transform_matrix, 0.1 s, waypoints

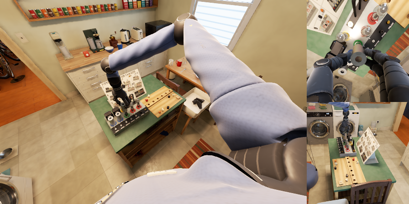R 734 67 1058, -1 0 -100, -60 -80 1, 31, tips 0 -28 176, 15 26 178, -15 26 177. Base. Head -17 49. Camera 149 -11 1719, 62 -20 -76, -29 -96 1
matrix: 0.803 -0.596 -0.008 0.734 -0.596 -0.803 -0.001 0.067 -0.006 0.005 -1.000 1.058; gripper: 0.031; thumb: 0.000 -0.028 0.176; index: 0.015 0.026 0.178; middle: -0.015 0.026 0.177
base: 0.000 0.000 0.000
head: -0.294 0.847

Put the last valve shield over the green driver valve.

matrix: 0.803 -0.596 -0.008 0.734 -0.596 -0.803 0.000 0.067 -0.006 0.004 -1.000 1.031; gripper: 0.017; thumb: 0.000 -0.008 0.169; index: 0.015 0.008 0.172; middle: -0.015 0.010 0.172
head: -0.290 0.846
